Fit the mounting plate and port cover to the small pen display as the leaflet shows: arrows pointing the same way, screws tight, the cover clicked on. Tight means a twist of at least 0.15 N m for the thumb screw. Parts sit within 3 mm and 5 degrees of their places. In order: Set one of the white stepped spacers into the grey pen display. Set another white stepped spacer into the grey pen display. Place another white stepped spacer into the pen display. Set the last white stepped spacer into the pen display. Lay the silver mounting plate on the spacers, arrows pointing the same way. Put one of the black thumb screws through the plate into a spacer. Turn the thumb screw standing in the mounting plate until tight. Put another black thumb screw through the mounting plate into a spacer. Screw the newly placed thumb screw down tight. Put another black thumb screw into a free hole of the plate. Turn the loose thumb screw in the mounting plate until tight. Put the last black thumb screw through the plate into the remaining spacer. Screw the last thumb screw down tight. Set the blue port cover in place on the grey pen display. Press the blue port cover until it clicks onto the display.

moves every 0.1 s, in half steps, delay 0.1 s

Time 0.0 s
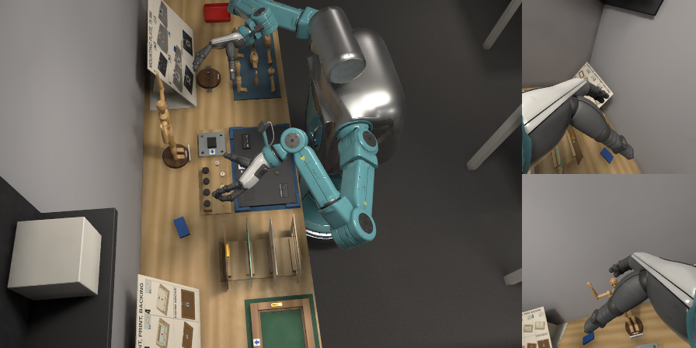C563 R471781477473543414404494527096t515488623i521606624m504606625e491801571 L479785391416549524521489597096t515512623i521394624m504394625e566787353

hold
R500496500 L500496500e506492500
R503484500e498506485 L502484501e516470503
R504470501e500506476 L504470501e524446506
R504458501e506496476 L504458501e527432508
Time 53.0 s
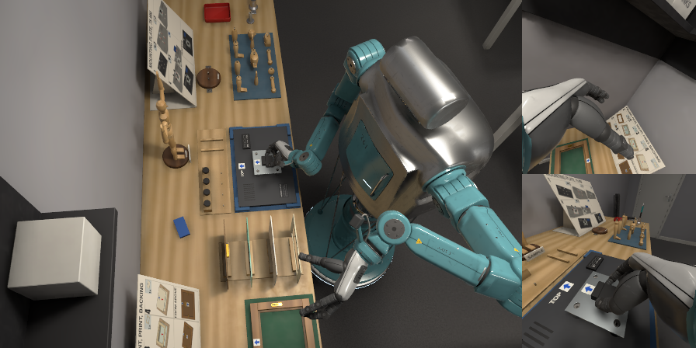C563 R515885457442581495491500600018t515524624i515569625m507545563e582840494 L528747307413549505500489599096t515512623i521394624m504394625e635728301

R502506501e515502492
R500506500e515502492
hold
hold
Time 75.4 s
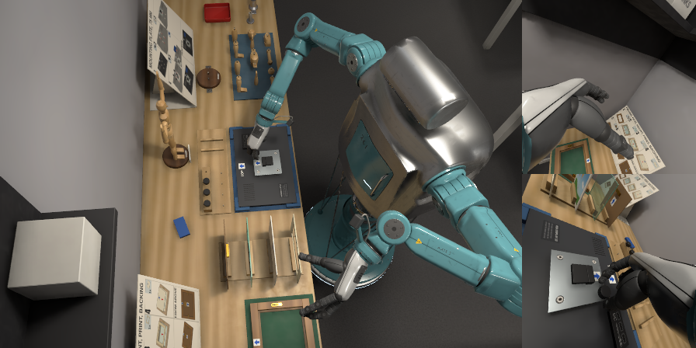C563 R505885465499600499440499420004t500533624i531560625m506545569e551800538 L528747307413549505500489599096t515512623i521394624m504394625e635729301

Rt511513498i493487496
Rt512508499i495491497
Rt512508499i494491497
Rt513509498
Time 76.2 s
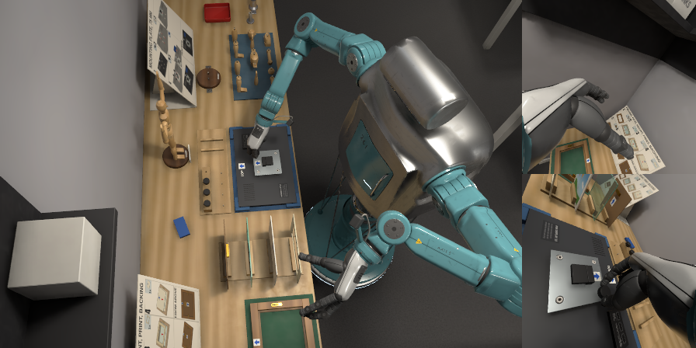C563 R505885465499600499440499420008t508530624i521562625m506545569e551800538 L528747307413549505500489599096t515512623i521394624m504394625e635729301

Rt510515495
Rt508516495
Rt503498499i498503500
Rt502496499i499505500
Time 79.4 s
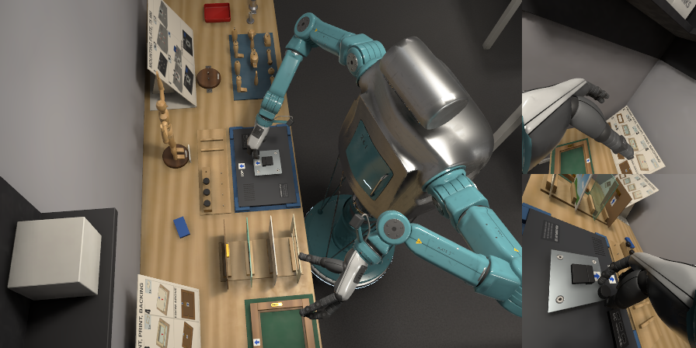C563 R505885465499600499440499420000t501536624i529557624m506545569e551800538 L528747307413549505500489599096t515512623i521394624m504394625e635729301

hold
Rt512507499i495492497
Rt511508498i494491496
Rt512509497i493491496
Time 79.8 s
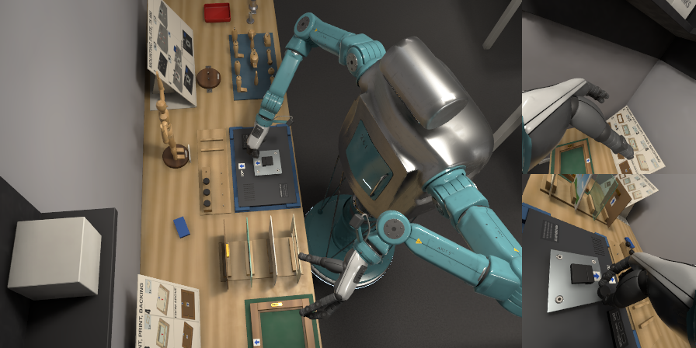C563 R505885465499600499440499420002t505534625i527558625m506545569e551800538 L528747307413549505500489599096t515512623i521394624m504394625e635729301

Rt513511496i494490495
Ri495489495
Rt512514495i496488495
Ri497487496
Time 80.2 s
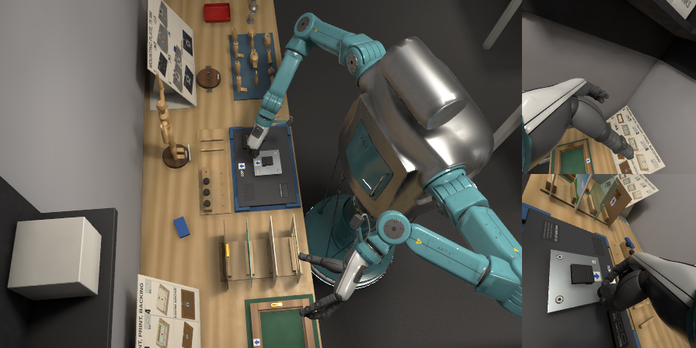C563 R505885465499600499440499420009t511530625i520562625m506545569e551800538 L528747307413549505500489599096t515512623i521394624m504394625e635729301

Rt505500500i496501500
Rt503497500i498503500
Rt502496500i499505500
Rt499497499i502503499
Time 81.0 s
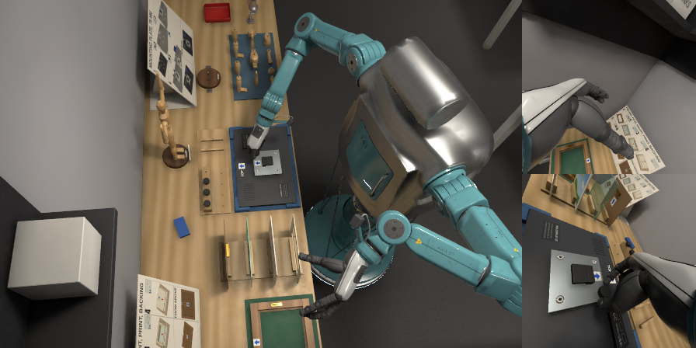C563 R505885465499600499440499420014t506527625i526566625m506545569e551800538 L528747307413549505500489599096t515512623i521394624m504394625e635729301

Rt500511499i500490498
Rt508513499i494487497
Rt511513498i492487496
Rt512509499i494491497
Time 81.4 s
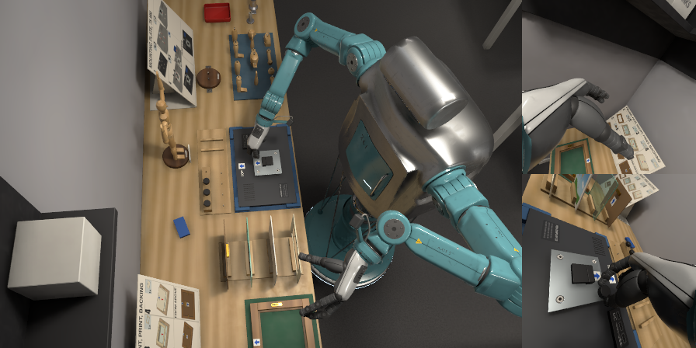C563 R505885465499600499440499420001t502535624i529556625m506545569e551800538 L528747307413549505500489599096t515512623i521394624m504394625e635729301

hold
Rt513509498i495492496
Rt513510497i494491496
Rt513511496
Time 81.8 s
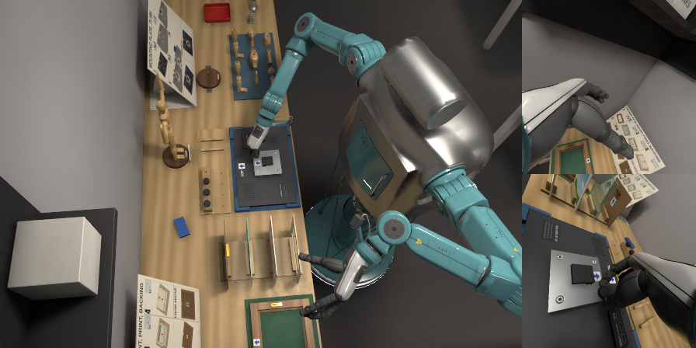C563 R505885465499600499440499420005t505532625i526559625m506545569e551800538 L528747307413549505500489599096t515512623i521394624m504394625e635729301

Rt513513495i494489495
Rt512514495i495489495
Rt511515495i496488495
hold
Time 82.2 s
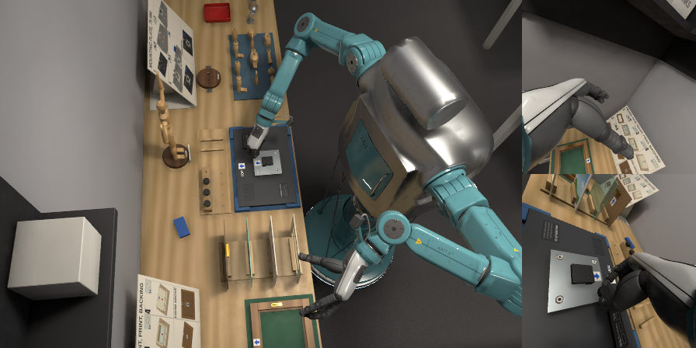C563 R505885465499600499440499420010t513529624i518563625m506545569e551800538 L527747307413549505500489599096t515512623i521394624m504394625e635729301

R501500498t503499500i498502500
Rt501496499i498505500
Rt500496500i499505500
Rt495498500i505503500
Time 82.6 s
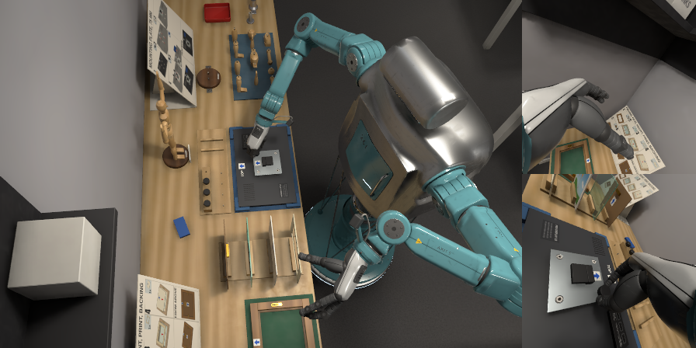C563 R505885465499600499440499420014t516527624i515566625m506545569e551800537 L528747307413549505500489599096t515512623i521394624m504394625e635729301

Rt488502500i511499500
Rt484506500i514494500
Rt488508500i511492500
Rt497509499i504491499
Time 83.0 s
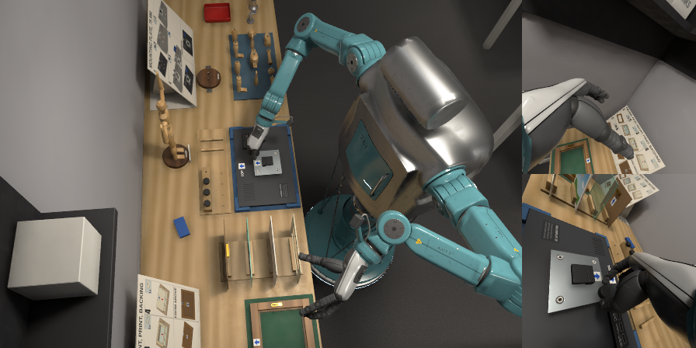C563 R505885465499600499440499420011t502528624i528565625m506545569e551800537 L528747307413549505500489599096t515512623i521394624m504394625e635729301

Rt506512499i497488498
Rt511514498i493486496
Rt512509499i494491497
Rt512509499
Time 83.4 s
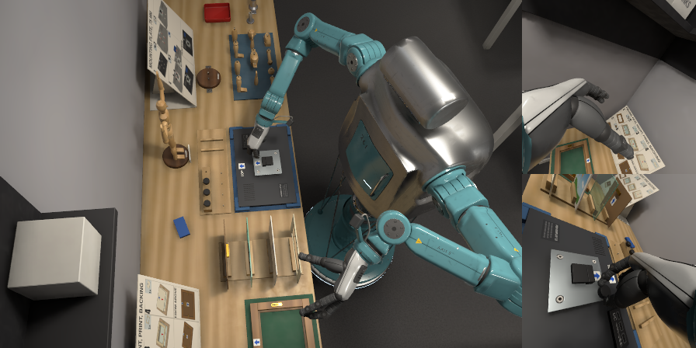C563 R505885465499600499440499420001t502535624i529556625m506545569e551800537 L528747307413549505500489599096t515512623i521394624m504394625e635729301

Rt512509498i494492496
Rt513510497i494491496
Ri494491495
Rt513512496i494490495
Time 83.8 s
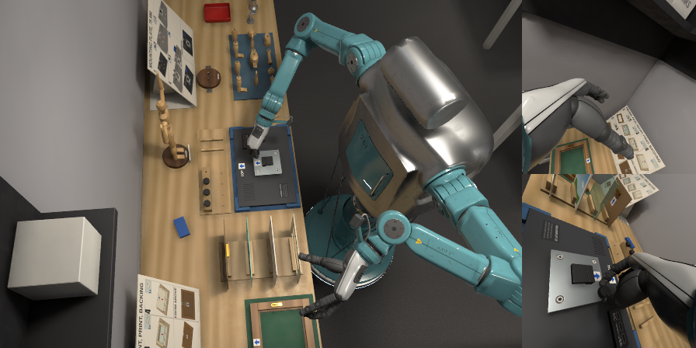C563 R505885465499600499440499420006t506531625i525559625m506545569e551800537 L528747307413549505500489599096t515512623i521394624m504394625e635729301

Rt512514495i494489495
Rt512515495i495488496
hold
Rt504500499i497502500
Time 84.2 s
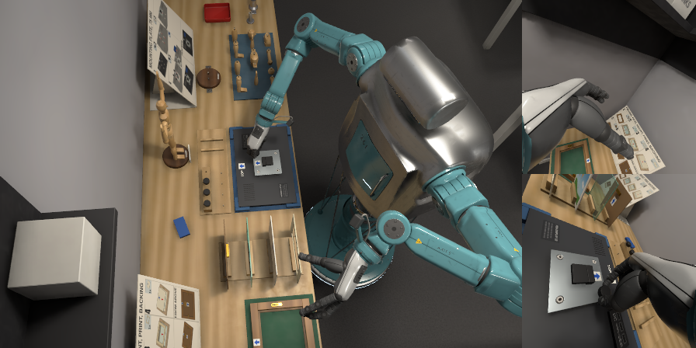C563 R505885465499600499440499420010t514529624i517563625m506545569e551800537 L528747307413549505500489599096t515512623i521394624m504394625e635729301

Rt502497500i498504500
Rt501496500i499505500
Rt497497500i503503500
Rt490500500i509500500
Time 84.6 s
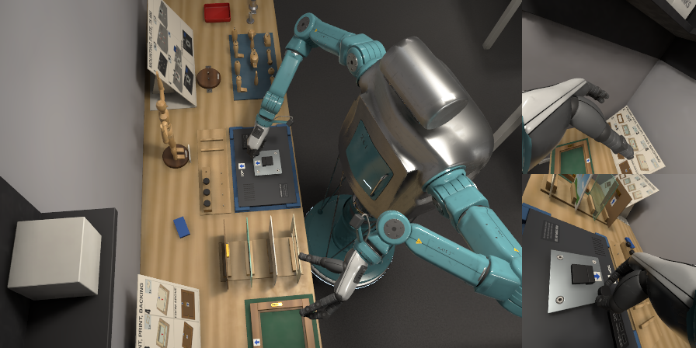C563 R505885465499600499440499420015t517526624i515567625m506545569e551800537 L528747307413549505500489599096t515512623i521394624m504394625e635729301

Rt485505500i514496500
Rt485508500i513493500
Rt493509499i507492499
Rt502511499i498490498
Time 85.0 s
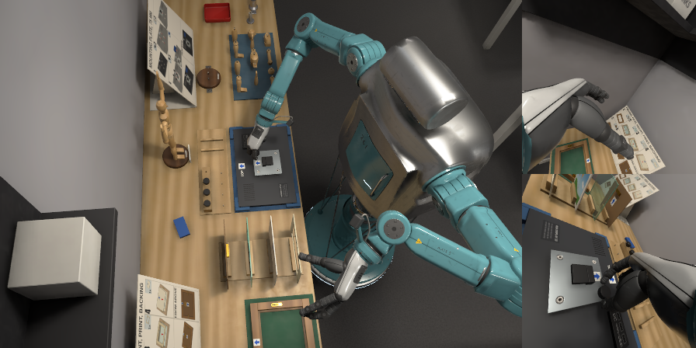C563 R505885465499600499440499420009t501530625i531563625m506545569e551800537 L528747307413549505500489599096t515512623i521394624m504394625e635729301

Rt509513498i493487496
R500500500t511514498i493487496
Rt512509499i495491497
Rt512508499i495492497
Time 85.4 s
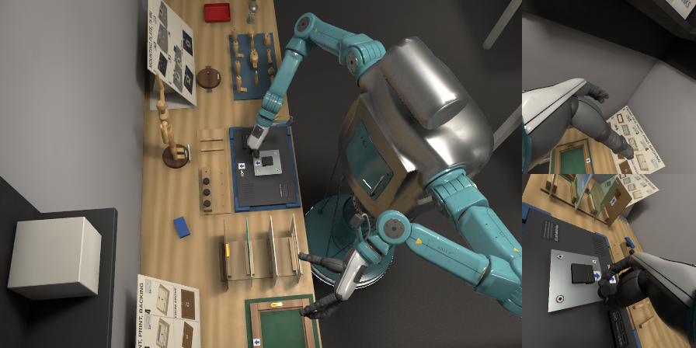C563 R505885465499600499440499420000t503536624i528556624m506545569e551800538 L528747307413549505500489599096t515512623i521394624m504394625e635729301

Rt512508498i494492496
Rt513509497i494492496
Rt513511496i494491495
Rt513512496i494490496
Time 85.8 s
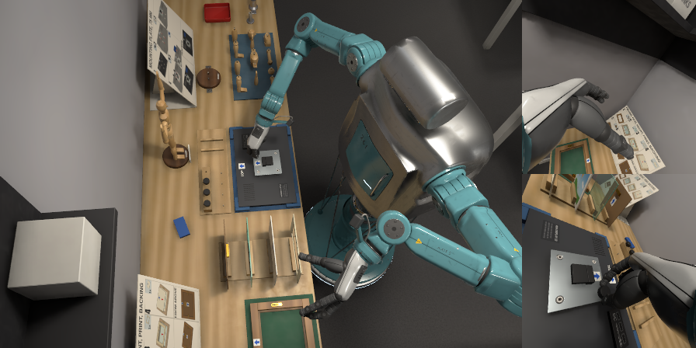C563 R505885465499600499440499420006t507532624i524560625m506545569e551800537 L528747307413549505500489599096t515512623i521394624m504394625e635729301

Rt512514495i495488495
Ri496487496
hold
Rt503498499i498503500
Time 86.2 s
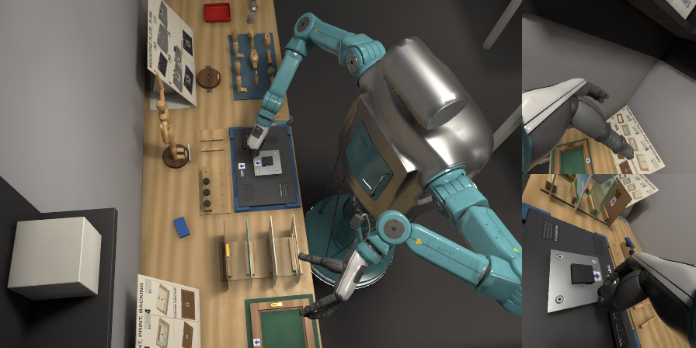C563 R505885465499600499440499420010t515529624i516563625m506545569e551800537 L528747307413549505500489599096t515512623i521394624m504394625e635729301

Rt501496500i499505500
Rt499496500i501505500
Rt493498500i506502500
Rt487502500i513498500
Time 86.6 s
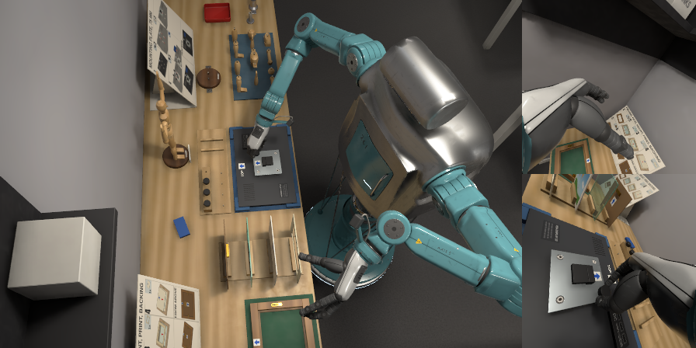C563 R505885465499600499440499420016t515526624i516568625m506545569e551800537 L528747307413549505500489599096t515512623i521394624m504394625e635729301

Rt485507500i515493500
Rt489508500i510492500
Rt499510500i502491499
Rt507513499i494488497
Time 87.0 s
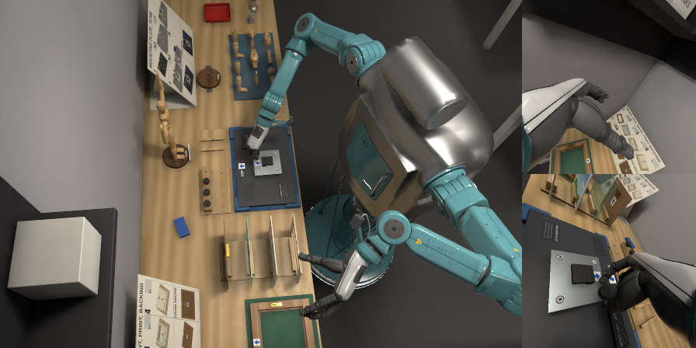C563 R505885465499600499440499420006t499532624i531561625m506545569e551800537 L528747307413549505500489599096t515512623i521394624m504394625e635729301

Rt511514498i492486496
Rt512509499i494491497
hold
Rt513509498i495492496
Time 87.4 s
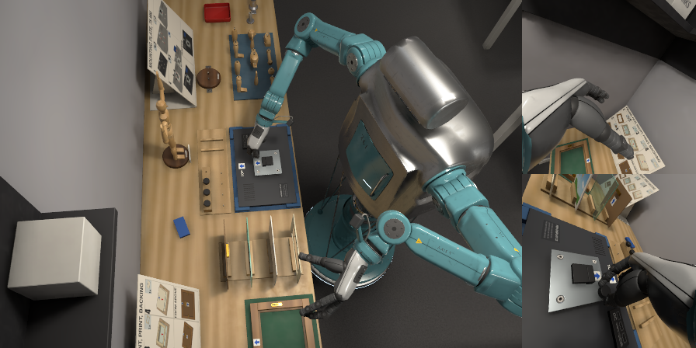C563 R505885465499600499440499420002t502534625i527557625m506545569e551800538 L528747307413549505500489599096t515512623i521394624m504394625e635729301

Rt513510497i494491496
Rt513511496i494491495
Rt513513495i494490495
Rt512514495i495489495
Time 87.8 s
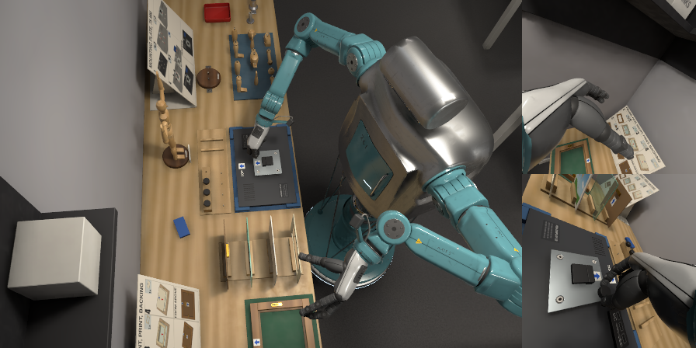C563 R505885465499600499440499420008t508530625i522561625m506545569e551800537 L528747307413549505500489599096t515512623i521394624m504394625e635729301

Rt511515495i496488496
hold
Rt503500499i497502500
Rt502496500i499504500
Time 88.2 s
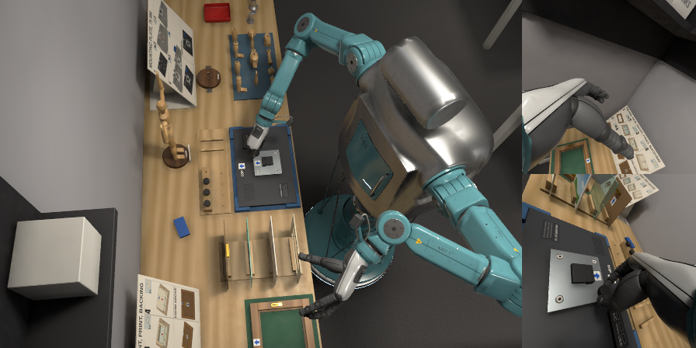C563 R504885465499600499440499420010t515529624i516563625m506545569e551800537 L528747307413549505500489599096t515512623i521394624m504394625e635729301

Rt501496500i499505500
R500500500t496497500i504503500
Rt489501500i510500500
Rt484505500i514495500
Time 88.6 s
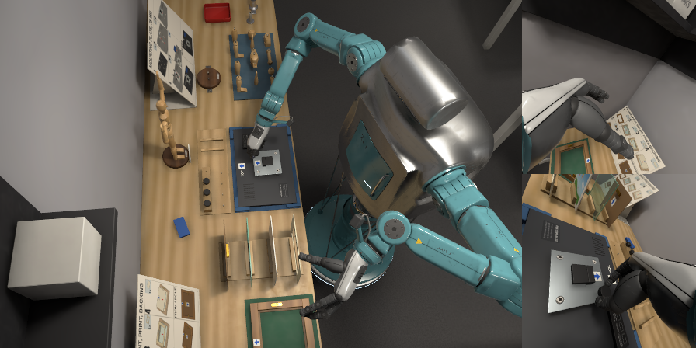C563 R505885465499600499440499420016t514525624i517568625m506545569e551800537 L528747307413549505500489599096t515512623i521394624m504394625e635729301

Rt486508500i513493500
Rt495509499i506491499
Rt505512499i498489498
Rt511514498i493486496
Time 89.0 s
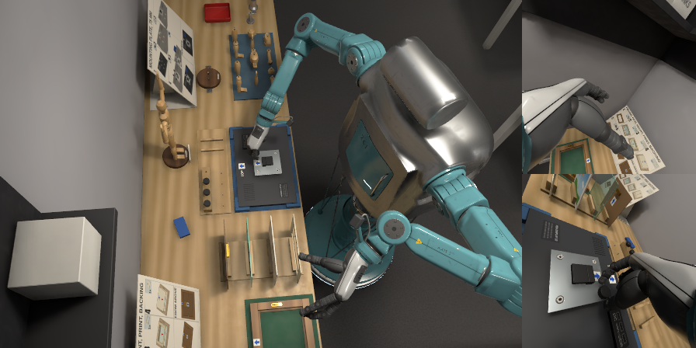C563 R505885465499600499440499420004t500533624i531560625m506545569e551800537 L528747307413549505500489599096t515512623i521394624m504394625e635729301

Rt513509499i493490497
hold
Rt512509498i494492496
Rt512510498i494491496
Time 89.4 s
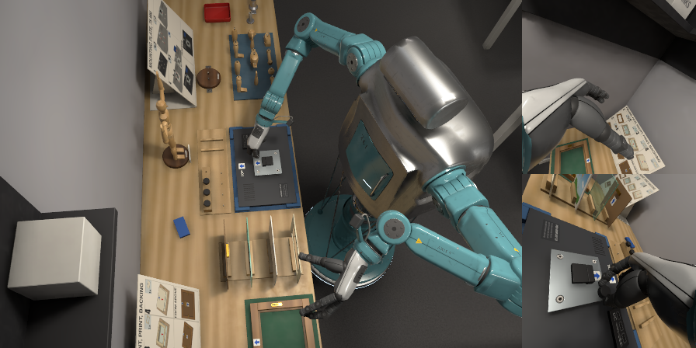C563 R505885465499600499440499420003t504533625i527558625m506545569e551800537 L528747307413549505500489599096t515512623i521394624m504394625e635729301

Rt513511497i494491496
Rt513512496i494490496
Rt512513495i494489495
Rt511515495i495488495
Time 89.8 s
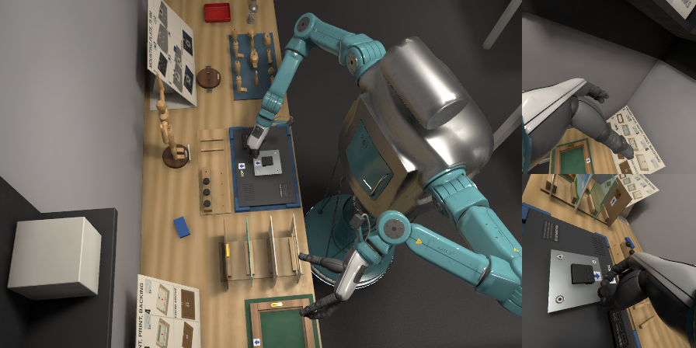C563 R505885465499600499440499420008t509530625i522561625m506545569e551800537 L528747307413549505500489599096t515512623i521394624m504394625e635729301

Rt510516495
Rt504501500i497501500
Rt502498499i498504500
Rt502496499i499505500
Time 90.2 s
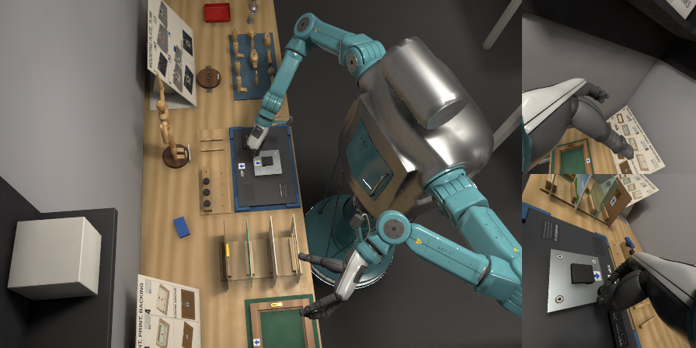C563 R505885465499600499440499420011t515528625i515564625m506545569e551800537 L528747307413549505500489599096t515512623i521394624m504394625e635729301

Rt499497500i502504500
Rt492499500i508501500
Rt485504500i513496500
Rt485508500i514493500
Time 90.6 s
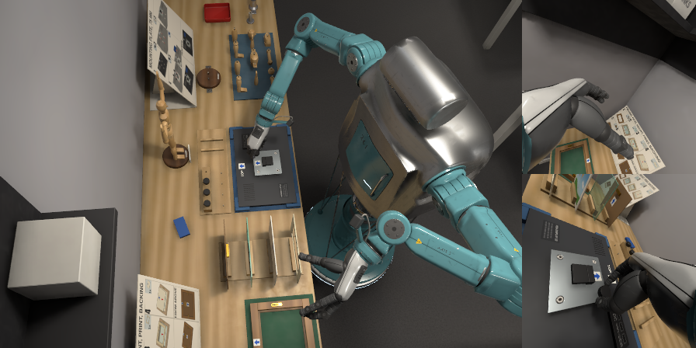C563 R505885465499600499440499420016t511525624i520568625m506545569e551800537 L528747307413549505500489599096t515512623i521394624m504394625e635729301

Rt491509500i509492500
Rt501510499i501490498
Rt509513499i494487497
Rt511514498i492487496
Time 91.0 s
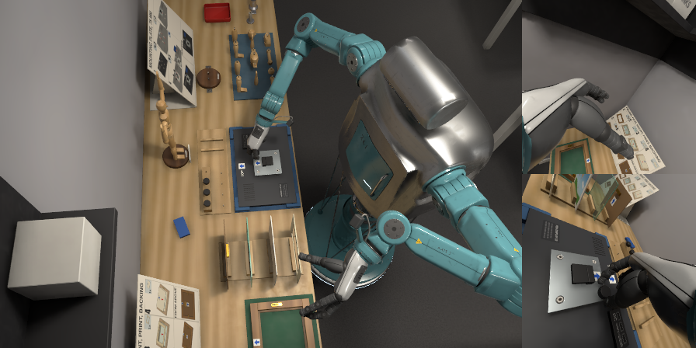C563 R505885465499600499440499420001t501534624i530557624m506545569e551800537 L528747307413549505500489599096t515512623i521394624m504394625e635729301

Rt512509499i494491497
Ri494492496
Rt513509498
Rt513510497i494491496
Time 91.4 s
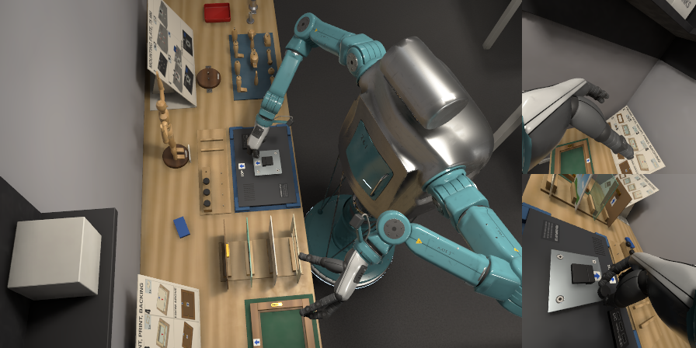C563 R505885465499600499440499420003t503533625i527558625m506545569e551800537 L528747307413549505500489599096t515512623i521394624m504394625e635729301

Rt514511496i494490495
Ri493490495
Rt512514495
Rt510515495i496488496
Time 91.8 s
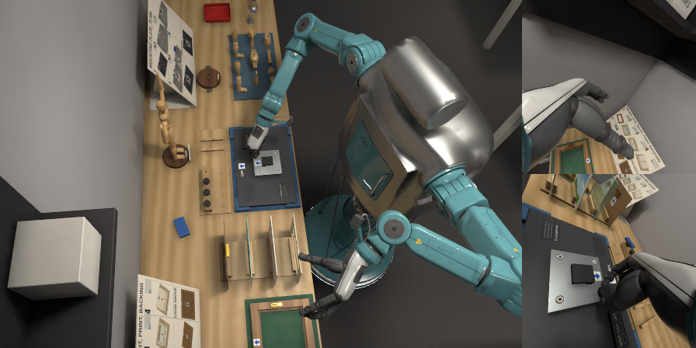C563 R505885465499600499440499420009t511529625i520562625m506545569e551800537 L528747307413549505500489599096t515512623i521394624m504394625e635729301

hold
Rt503499499i498502500
Rt501496500i499505500
Rt500496500i500505500
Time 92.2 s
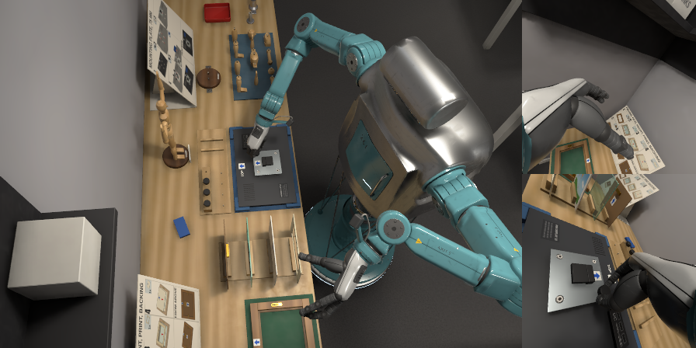C563 R505885465499600499440499420012t516528624i515565625m506545569e551800537 L528747307413549505500489599096t515512623i521394624m504394625e635729301

Rt494498500i505503500
Rt488502500i512498500
Rt485506500i515494500
Rt488508500i511492500
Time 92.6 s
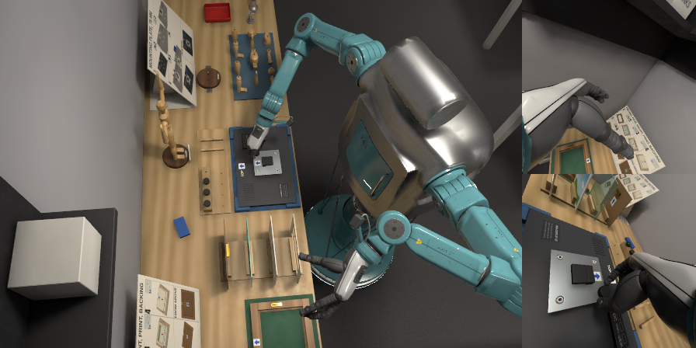C563 R505885465499600499440499420015t508526624i524567625m506545569e551800537 L528747307413549505500489599096t515512623i521394624m504394625e635729301

Rt496509499i503491499
Rt506512499i496488498
Rt511514498i493486496
Rt512509499i494491497
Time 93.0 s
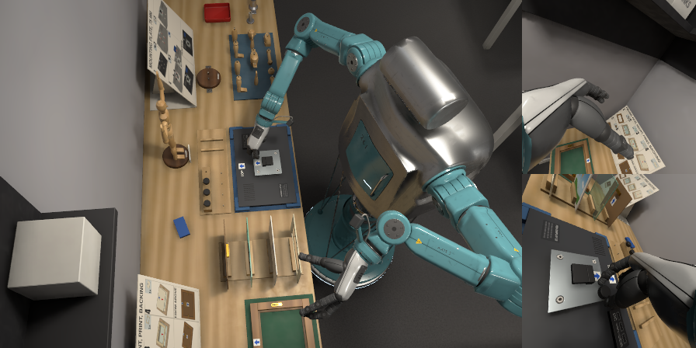C563 R505885465499600499440499420001t502535624i529556625m506545569e551800537 L528747307413549505500489599096t515512623i521394624m504394625e635729301

Rt512509499
Rt512509498i494492496
Rt513510497i494491495
Rt513511496i494491495
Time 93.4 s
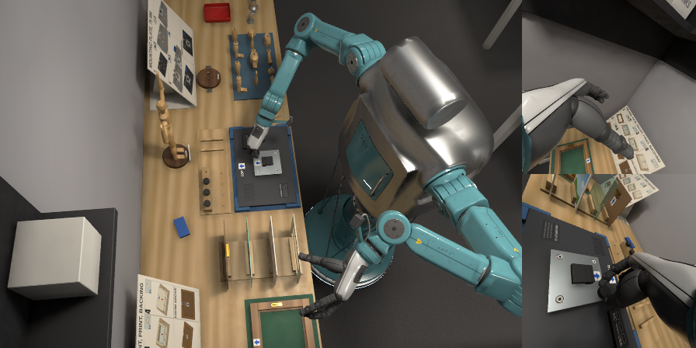C563 R505885465499600499440499420004t504533625i526558625m506545569e551800537 L528747307413549505500489599096t515512623i521394624m504394625e635729301

Rt513512496i494490495
Rt513513496i494489496
Ri495488496
R500500500t510515495
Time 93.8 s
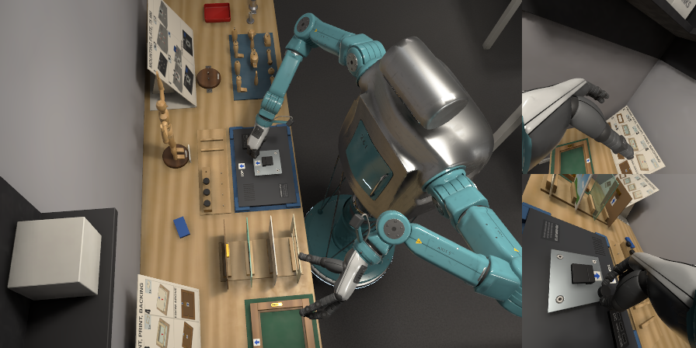C563 R505885465499600499440499420009t512529625i519563625m506545569e551800537 L528747307413549505500489599096t515512623i521394624m504394625e635729301

Rt503500499i497501500
Rt502497499i498504500
Rt501496500i499505500
Rt497497500i503503500
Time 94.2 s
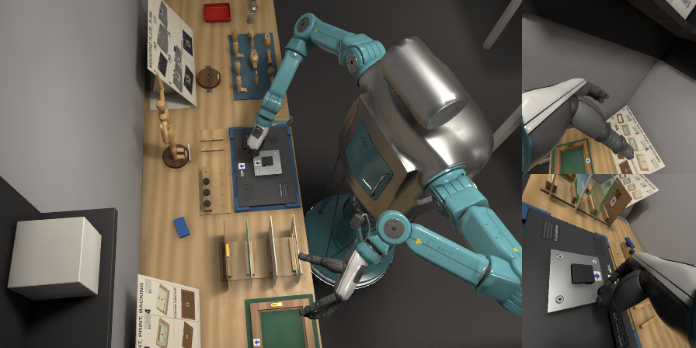C563 R505885465499600499440499420013t516527624i515566625m506545569e551800537 L528747307413549505500489599096t515512623i521394624m504394625e635729301

Rt490500500i509500500
Rt485505500i514496500
Rt486508500i514493500
Rt493509499i507492499
